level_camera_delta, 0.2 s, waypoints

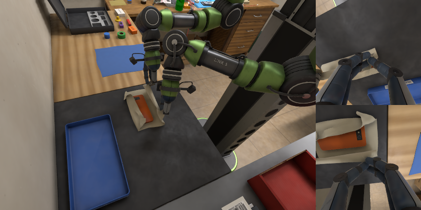R 17 476 519, 0 100 1, -35 -1 94, 0, tips 0 -8 144, 12 2 146, -12 2 146. L 78 476 371, 1 100 1, -6 1 -100, 0, tips 0 8 145, 12 -3 147, -12 -4 147. Base. Camera 558, 8 77 63, 99 -11 0

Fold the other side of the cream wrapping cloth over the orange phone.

R454497480499538501500t500514493i500490495m500490495 L454497483499463503501t500485492i500515493m500511494 B500500500
